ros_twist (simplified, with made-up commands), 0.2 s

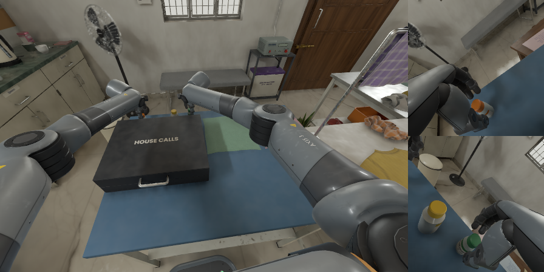R 804 -75 59, 0 0 -100, 98 21 0, 46, tips 16 16 124, 26 78 125, 6 78 125, -13 40 67. L 815 175 51, -1 0 -100, -100 6 1, 42, tips 17 -18 123, 26 -76 124, 6 -76 124, -13 -40 67. Base. Head -11 46. Camera 130 -16 542, 68 -14 -72, -20 -98 0

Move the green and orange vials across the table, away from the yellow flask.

right_twist: {linear: {x: 0.001, y: -0.001, z: -0.003}, angular: {x: 0.00, y: 0.00, z: 0.00}}
right_gripper: {position: 0.046}
right_thumb: {thumb_x: 0.000, thumb_y: 0.000, thumb_z: 0.000}
right_index: {index_x: 0.000, index_y: 0.000, index_z: 0.000}
right_middle: {middle_x: 0.000, middle_y: 0.000, middle_z: 0.000}
right_ring: {ring_x: 0.000, ring_y: 0.000, ring_z: 0.000}
left_twist: {linear: {x: 0.000, y: 0.000, z: 0.000}, angular: {x: 0.00, y: 0.00, z: 0.00}}
left_gripper: {position: 0.042}
left_thumb: {thumb_x: 0.000, thumb_y: 0.000, thumb_z: 0.000}
left_index: {index_x: 0.000, index_y: 0.000, index_z: 0.000}
left_middle: {middle_x: 0.000, middle_y: 0.000, middle_z: 0.000}
left_ring: {ring_x: 0.000, ring_y: 0.000, ring_z: 0.000}
cmd_vel: {linear: {x: 0.000, y: 0.000}, angular: {z: 0.00}}
head: {pan: 0.00, tilt: 0.00}
